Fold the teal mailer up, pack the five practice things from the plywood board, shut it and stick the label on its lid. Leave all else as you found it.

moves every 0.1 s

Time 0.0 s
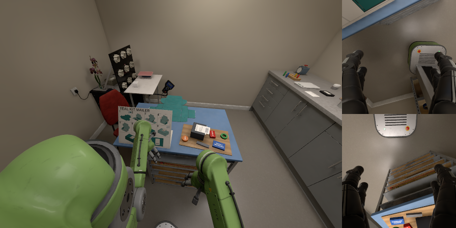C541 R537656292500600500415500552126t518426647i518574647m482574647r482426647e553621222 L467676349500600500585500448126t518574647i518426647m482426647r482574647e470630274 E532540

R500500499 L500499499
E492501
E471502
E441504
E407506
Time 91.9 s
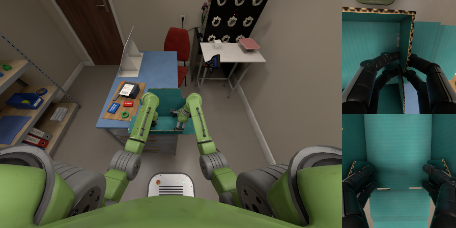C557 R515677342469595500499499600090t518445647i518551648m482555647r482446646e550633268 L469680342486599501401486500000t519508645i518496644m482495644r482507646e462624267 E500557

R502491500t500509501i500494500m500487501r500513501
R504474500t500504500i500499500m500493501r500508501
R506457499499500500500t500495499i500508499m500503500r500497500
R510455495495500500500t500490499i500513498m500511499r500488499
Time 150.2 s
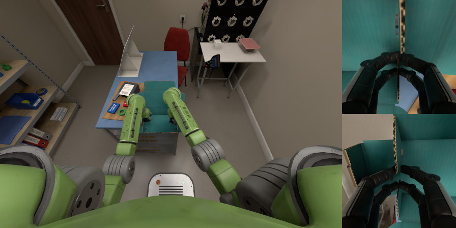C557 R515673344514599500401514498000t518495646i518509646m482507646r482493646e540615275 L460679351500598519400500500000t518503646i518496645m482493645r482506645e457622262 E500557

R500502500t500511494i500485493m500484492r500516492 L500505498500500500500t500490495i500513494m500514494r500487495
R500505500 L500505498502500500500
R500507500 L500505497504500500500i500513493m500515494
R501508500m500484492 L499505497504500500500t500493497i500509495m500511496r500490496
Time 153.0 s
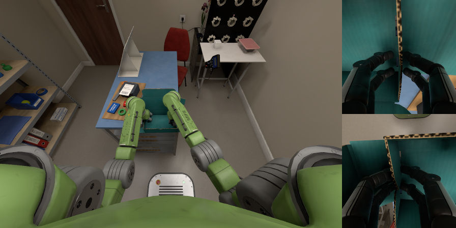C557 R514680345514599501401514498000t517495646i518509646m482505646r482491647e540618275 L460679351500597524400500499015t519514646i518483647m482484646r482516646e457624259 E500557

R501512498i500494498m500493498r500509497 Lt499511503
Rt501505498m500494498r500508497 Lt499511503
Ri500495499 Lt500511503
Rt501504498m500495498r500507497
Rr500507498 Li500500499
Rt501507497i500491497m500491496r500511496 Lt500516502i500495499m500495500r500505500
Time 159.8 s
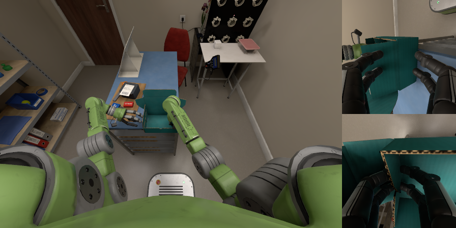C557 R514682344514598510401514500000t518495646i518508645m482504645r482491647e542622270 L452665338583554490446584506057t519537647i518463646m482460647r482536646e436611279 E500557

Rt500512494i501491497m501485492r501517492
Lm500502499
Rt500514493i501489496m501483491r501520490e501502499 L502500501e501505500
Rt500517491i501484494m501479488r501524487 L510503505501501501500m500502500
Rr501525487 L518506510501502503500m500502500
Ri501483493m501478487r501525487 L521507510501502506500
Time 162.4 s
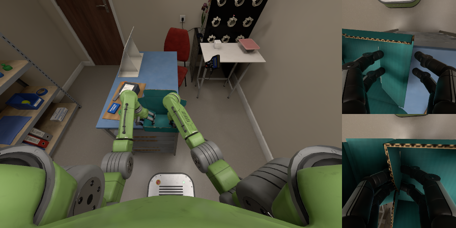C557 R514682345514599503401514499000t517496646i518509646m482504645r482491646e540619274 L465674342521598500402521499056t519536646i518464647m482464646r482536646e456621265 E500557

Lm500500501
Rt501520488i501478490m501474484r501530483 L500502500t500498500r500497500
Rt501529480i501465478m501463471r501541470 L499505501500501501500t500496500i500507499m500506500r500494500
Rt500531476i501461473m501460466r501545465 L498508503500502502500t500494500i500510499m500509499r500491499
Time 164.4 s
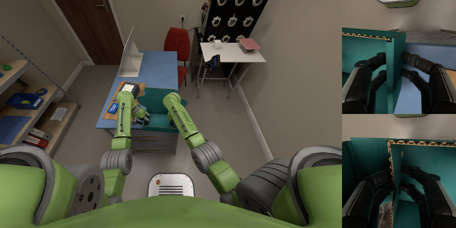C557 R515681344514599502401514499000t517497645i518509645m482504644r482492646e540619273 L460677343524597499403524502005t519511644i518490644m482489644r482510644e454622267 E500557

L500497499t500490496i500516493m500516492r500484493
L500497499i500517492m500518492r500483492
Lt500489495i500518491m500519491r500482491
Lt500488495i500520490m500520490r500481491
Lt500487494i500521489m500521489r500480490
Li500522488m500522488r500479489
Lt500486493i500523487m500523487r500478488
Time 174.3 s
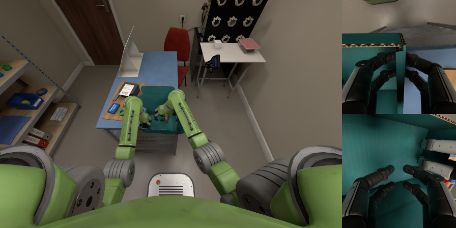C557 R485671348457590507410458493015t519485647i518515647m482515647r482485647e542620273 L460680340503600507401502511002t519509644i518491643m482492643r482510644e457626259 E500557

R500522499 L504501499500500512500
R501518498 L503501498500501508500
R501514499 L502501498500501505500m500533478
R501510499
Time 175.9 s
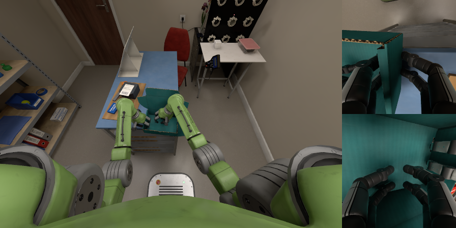C557 R485678348458590508409458497016t518483647i518515647m482515647r482485647e542622273 L461680340526596509404524513006t519510645i518489646m482488646r482509644e455626258 E500557

R491471495501511501500 L499498499501500492500i500506497r500492496
R489468499501515501500t500502500 Lt500499500m500505498r500494497
R486470505500516501500t500503499 Lt499500500i500505497m500505498r500495498
R483474510500514502500 Lm501504498r500496498
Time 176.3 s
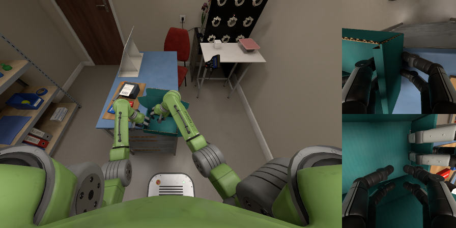C557 R479666349459590517411457514015t518484647i518515647m482515647r482485647e541619271 L461680340530595509405529513007t518511645i518488645m482487646r482510644e454626258 E500557

R480482511500510501500
R478490510500506501500 Li500504498
R475497507 Lr500496499
R476501505500501500500
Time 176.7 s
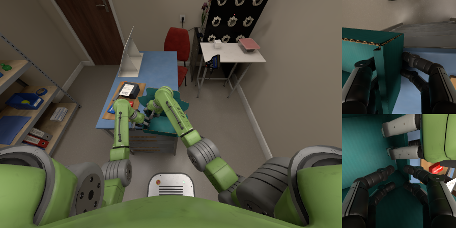C557 R470662353460589519413456521015t518485646i518515647m482515647r482485647e536616275 L461680340530595509405529513007t518511645i518488645m482487646r482510644e454626258 E500557

R484501502 Lt501500501
hold
Lm500503499
Li500503499r500497499
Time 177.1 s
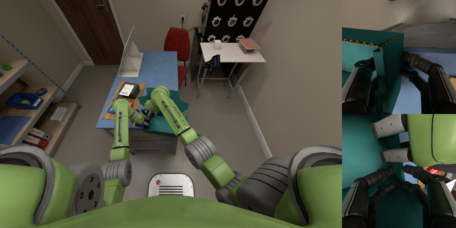C557 R467663353460590519413456522015t518485646i518515647m482515647r482485647e534615277 L461680340530595509405529513008t519512646i518488645m482487646r482510644e454626258 E500557

Lt500499499
hold
R501499499 L501500499
hold
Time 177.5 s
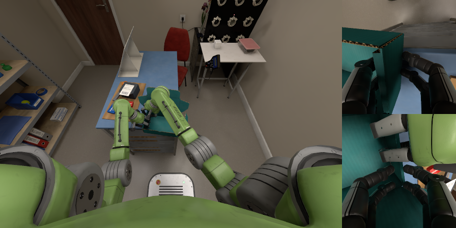C557 R467663353460590520413456521015t518485646i518515647m482515647r482485647e534615276 L461680340530595509405529513008t519512645i518488645m482487646r482510644e454626258 E500557

L501500499
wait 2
R501499499 Lm500504498
R503500498500501500500
R505504498500504500500
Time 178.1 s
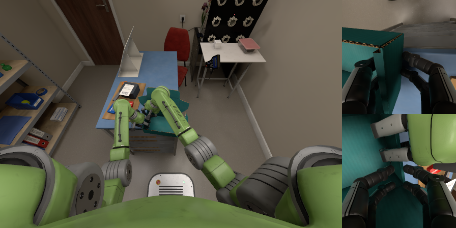C557 R468663353460590520413456522015t518485646i518515647m482515647r482485647e534615276 L461681340530595509405529513008t519512645i518488645m482487646r482510644e454626258 E500557

R505507498500504500500
R503509498
R501508499i500499500
R501510499
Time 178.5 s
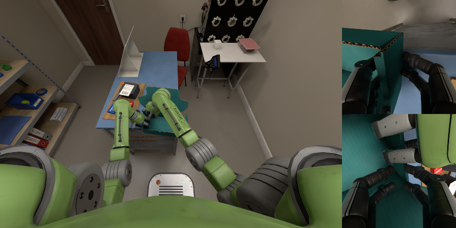C557 R468666353461589521414456525017t518485646i518517647m482515647r482485647e535617275 L461681339530595509405529513008t519512645i518488645m482487645r482511645e454626258 E500557

R501508499
Ri500496500 Lm500503499
hold
Ri500494499
Ri500493499
Ri500493499
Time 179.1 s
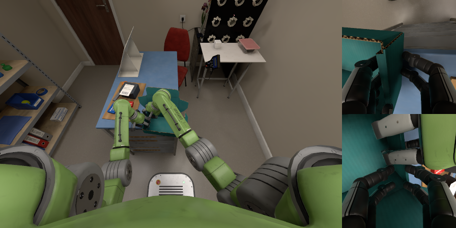C557 R468667353460589521414455525018t518485646i518518647m482515647r482485647e535617275 L461681340530595509405529513008t519512645i518488645m482487646r482511645e454626258 E500557

Ri500492499
R503505498i500492499 Lt500491496i500514494m500514494r500486493
R504506498i500491498 Lt500480490i500528484m500529484r500471483
R504507498 Lt500472483i500538473m500539472r500462472
R504507498500500499500i500489498
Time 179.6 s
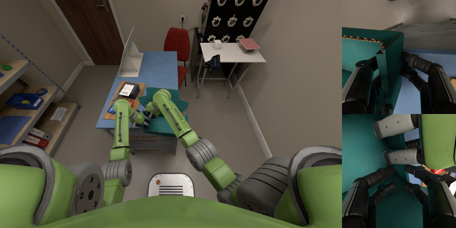C557 R468667353459589521414455525018t518485646i518519647m482515647r482485647e535618275 L461681340530595509405529513004t519509644i518490645m482489645r482508644e454626258 E500557

Ri500489497 Lt500475484i500538473r500464473
Ri500488497 Lm500539472r500464474
Ri500487497 Lt500476485
hold
R503507498i500486496
hold
Ri500485496
Lt500487494i500522489m500522489r500480489
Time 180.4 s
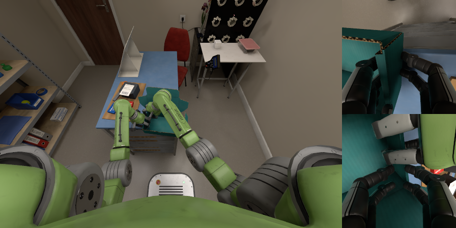C557 R468667353459589521415454525017t518485646i518518647m482515647r482485647e535618275 L461681340530595509405528513003t519509644i518490645m482489645r482508644e454626258 E500557

Ri500484495 Lt500501500i500501500m500501500r500499500
Li500499500m500499500r500501500
Ri500484495 Lt500501500i500499500m500499500r500501500
Ri500484495 Lt500501499i500499499m500499499r500501499
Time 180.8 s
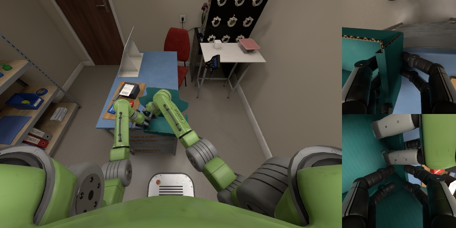C557 R468667354459589522415454525016t518485646i518517647m482515647r482485647e535618275 L461681340530595509405529513008t519511644i518487646m482486646r482510644e454626258 E500557

Lt500502500r500502500
Ri500483494 Li500500499m500500499
Lt500501500r500501500
hold
Ri500483494 Lt500499500i500501499m500501499
Ri500482494
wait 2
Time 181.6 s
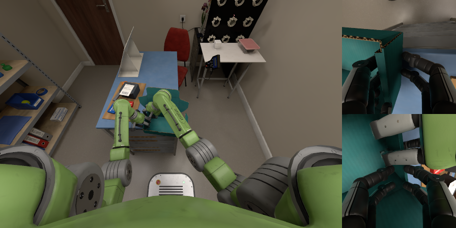C557 R468667354459589522415454525015t518485646i518516647m482514646r482485647e535618275 L461681340530595509405529513010t519512644i518485645m482485645r482511644e454626258 E500557

R503501498 Lt500506501i500495500m500495500r500507501
R501496499500498498500 Lt500509502i500492501m500493501r500509502
R501491499i500484494m500502501 Lt500509502i500492501m500493501r500509502
R501489499m500505502 Lt500506501i500494501m500495500
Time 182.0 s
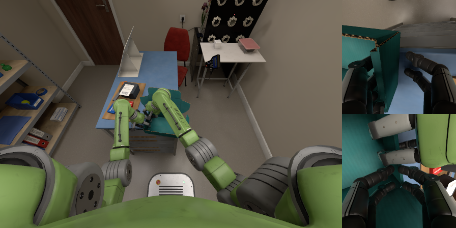C557 R468665353460589521414456524002t518485646i518503643m482514647r482485647e535617275 L461680340530595509405529513026t519520646i518477646m482476646r482520646e454626258 E500557

R501492498i500494497m500502501 Lt500504501i500497501m500497500r500504501
Ri500508503 Lt500503501i500500501m500499500
R500498499i500514505 Lt500503501
Ri500513505 Lt500499500i500504499m500503499r500496499
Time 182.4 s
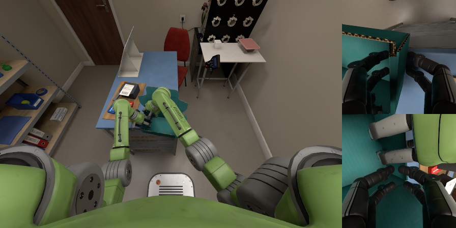C557 R468663353460589521413456523008t518485646i518509645m482515647r482485647e535616275 L461680340530595509405529513031t519522646i518475647m482474646r482522646e454626258 E500557

Ri500509502 Lt500495499i500509497m500509498r500491498
Ri500504501 Lt500492498i500512496m500512497r500488497
Lt500494498i500508498m500508498r500492498
Lt500496499i500504499m500504499r500496499
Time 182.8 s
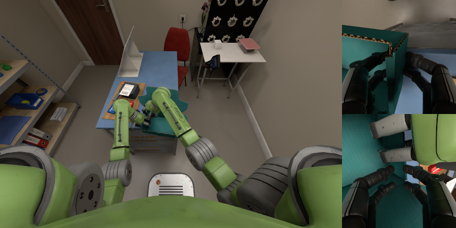C557 R468663353460589521413456523014t518485646i518515646m482515647r482485647e535616275 L461681340530595509405529513021t519518645i518481645m482480645r482516645e454626258 E500557

Lt500499500i500501500m500501500r500499500
Li500500501m500500501r500501500
Lt500501500i500499500r500502500
Li500499500m500499500r500502500
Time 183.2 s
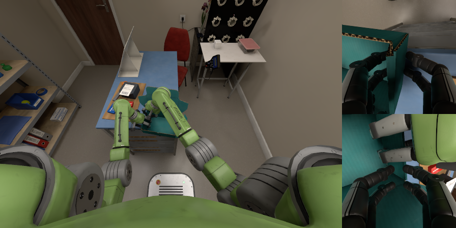C557 R468663353460589521413456523014t518485646i518515646m482515647r482485647e535616275 L461680340530595509405529513025t519519646i518479646m482478646r482517645e454626258 E500557

Lr500501501
Lr500501501
Lt500500501
Li500500501r500501500
Lt500497500i500504499m500505499r500496499
Lt500494498i500509497m500509497r500492497
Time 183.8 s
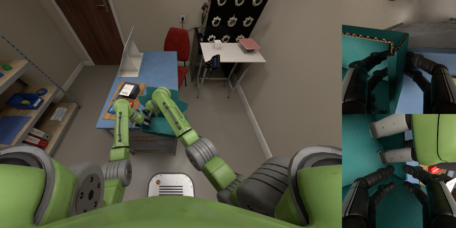C557 R468663353460589521413456523014t518485646i518515646m482515647r482485647e535616276 L461680340530595509405529513026t519520647i518478647m482477646r482518646e454626258 E500557

hold
L501499500t500493498i500509498m500509498r500492498
Li500506499
Lr500495499
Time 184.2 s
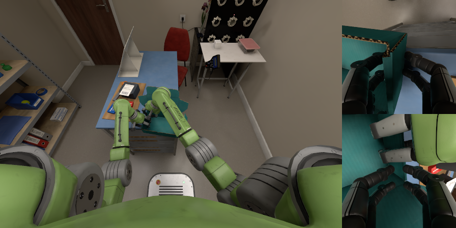C557 R468663353460589521413456523014t518485646i518515646m482515647r482485647e535616275 L461680340530595509405529513018t519516645i518482645m482481645r482514645e454626258 E500557

hold
Li500506498r500495498
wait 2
Lt500493497i500510496m500511496r500491496
Lt500492497i500512496m500513495r500489496
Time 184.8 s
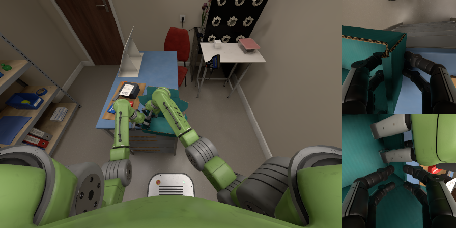C557 R468663353460589521413456523014t518485646i518515646m482515647r482485647e535616275 L461680340530595509405529513016t519515645i518483645m482482645r482513645e454626258 E500557

hold
hold
Lr500490496
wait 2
R502502499
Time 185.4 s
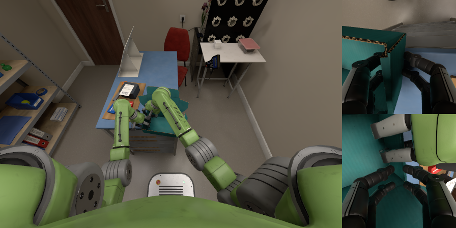C557 R468663353460589521413456523014t518485646i518515646m482515647r482485647e535616275 L461680340530595509405529513014t519514645i518484645m482483645r482512644e454626258 E500557

R503504499
R503505499
R501504499
R501503499
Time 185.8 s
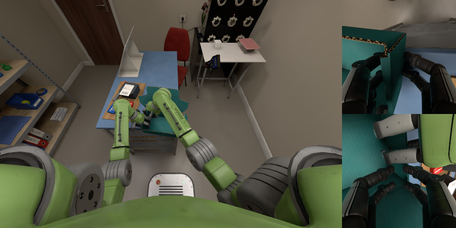C557 R469665353460589521413456524014t518485646i518515646m482515647r482485647e535617275 L461680340530595509405529513014t519514645i518484645m482483645r482512645e454626258 E500557

hold
hold
hold
Lt500485493i500521491m500523490r500479490
Lt500475486i500535480m500536478r500466478
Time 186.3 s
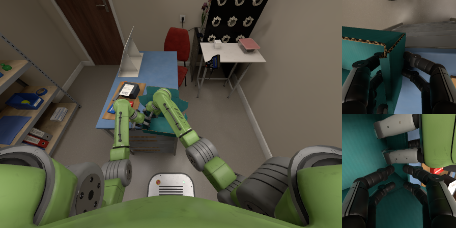C557 R469665353460589521413456523013t518485646i518514646m482515647r482485647e535617275 L461680340530595509405529513008t519512644i518487644m482487644r482510644e454626258 E500557

Lt500473483i500538476m500539474r500463474
Lt500476485i500531480m500533478
Lt500477486i500530481r500466476
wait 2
Lt500481490i500525486m500528484r500471482
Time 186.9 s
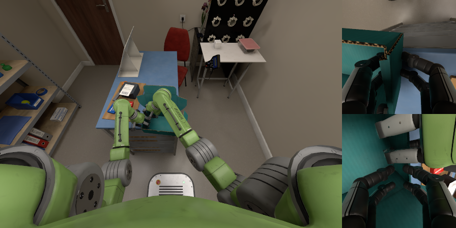C557 R469666353460589521413456523014t518485646i518514646m482515647r482485647e535617275 L461680340530595509405529513003t519509643i518490643m482489643r482508643e454626258 E500557

Lt500484492i500521489m500524487r500475485
Lt499486493i500519491m500521489r500478488
Lt499488494i500516492m500519490r500480489
Li500515493m500517491r500481490
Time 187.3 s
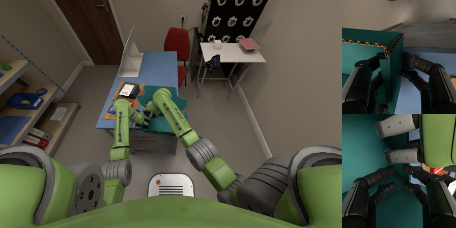C557 R469666353460589521413456523013t518485646i518514646m482515647r482485647e535617275 L461680340530595509405529513004t518510643i518490643m482489643r482509643e454626258 E500557

Lt500489494i500514494m500516492
Lt500490495i500512495m500516493r500483491
R500497499i500502500 Lm500515493
R500494499i500502501 Lr500484492
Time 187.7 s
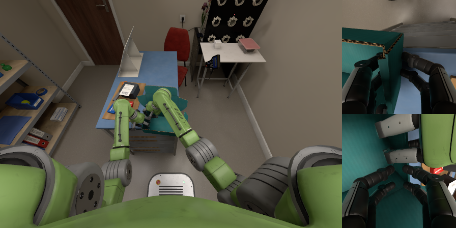C557 R469665353460589521413456523013t518485646i518514646m482515647r482485647e535617275 L461680340530595509405529513005t518510643i518489644m482488643r482509643e454626258 E500557

R499494499 Li500512495
R498497499
Lt500491496
Ri500499499
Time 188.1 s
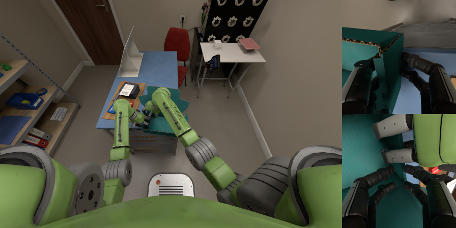C557 R468664353460589521413456523015t518485646i518516647m482515647r482485647e535616275 L461680340530595509405529513005t518510643i518489644m482488644r482508643e454626258 E500557

hold
hold
R503500499
R505501499
R504503499 Lr500485493
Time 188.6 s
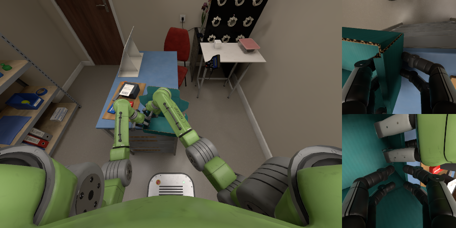C557 R469664353460589521413456523014t518485646i518515646m482515647r482485647e535617275 L461680340530595509405529513005t518510643i518489644m482488644r482508643e454626258 E500557

R502506499
R501508498
R501508498i500499500 Lr500484492
R502509498
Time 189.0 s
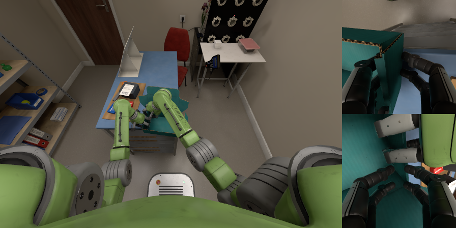C557 R469666353459589521414455523017t518485646i518517646m482515647r482485647e535617275 L461681340530595509405529513005t518510643i518489644m482488644r482509643e454626258 E500557

R502510499
Ri500496500
Li500512495
Ri500493500
Ri500492500
hold
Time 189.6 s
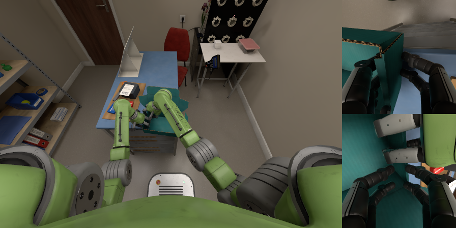C557 R469666354458588521414454523018t518485646i518519647m482515647r482485647e536618276 L461681340530595509405529513005t518510643i518489644m482488644r482509643e454626258 E500557

Ri500491500
Ri500491499
R503506498i500490499
R503504498i500490499
R502501498i500489498 Lt500491496
R502500498
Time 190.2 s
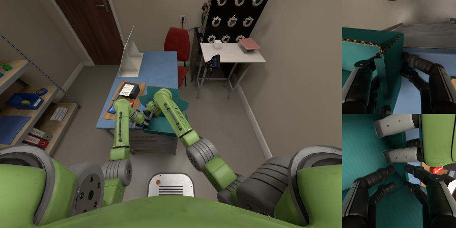C557 R469666354459589521414455523017t518485646i518517648m482515647r482485647e536617275 L461681340530595509405529513005t518510643i518489644m482488644r482509643e454626258 E500557

R502500498i500489497
Lr500485492
Ri500490496
hold
